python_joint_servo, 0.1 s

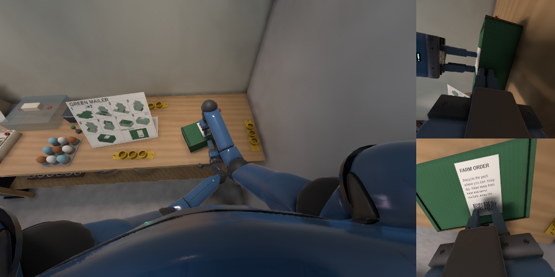R joints -15 26 83 0 -106 -1, 581 -86 99, 5 2 -100, 27 -96 0, 30. L joints -55 8 67 -92 -59 15, 520 -87 66, 99 7 -11, -11 -3 -99, 9. Torso joints 694. Base. Camera 99 -12 809, 52 -8 -85, -15 -99 0
right.servo_j([-0.255, 0.456, 1.452, 0.002, -1.856, -0.023])
right.gripper.move(0.030)
left.servo_j([-0.967, 0.139, 1.173, -1.599, -1.024, 0.259])
left.gripper.move(0.009)
torso.move(0.694)
base.move(0.000, 0.000, 0.000)

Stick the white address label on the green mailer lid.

right.servo_j([-0.248, 0.419, 1.640, -0.001, -1.906, -0.030])
right.gripper.move(0.070)
left.servo_j([-0.985, 0.011, 1.409, -1.532, -1.042, 0.134])
left.gripper.move(0.049)
